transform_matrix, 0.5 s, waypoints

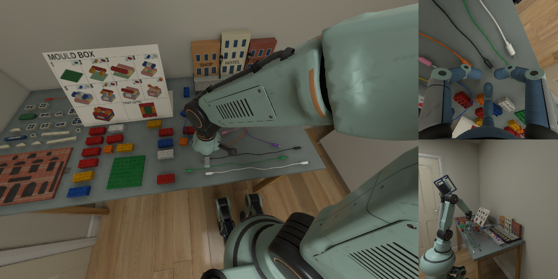R 269 183 58, 0 0 -100, -41 91 0, 24, tips 0 -20 132, 17 10 132, -17 10 133. Base. Camera 51 202 552, 49 -6 -87, -12 -99 0
matrix: -0.913 -0.409 -0.001 0.269 -0.409 0.913 -0.003 0.183 0.002 -0.003 -1.000 0.058; gripper: 0.024; thumb: 0.000 -0.020 0.132; index: 0.017 0.010 0.132; middle: -0.017 0.010 0.133
base: 0.000 0.000 0.000

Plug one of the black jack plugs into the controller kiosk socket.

matrix: -0.301 -0.954 -0.004 0.267 -0.954 0.301 -0.006 0.181 0.007 0.002 -1.000 0.061; index: 0.018 0.010 0.132; middle: -0.017 0.010 0.132
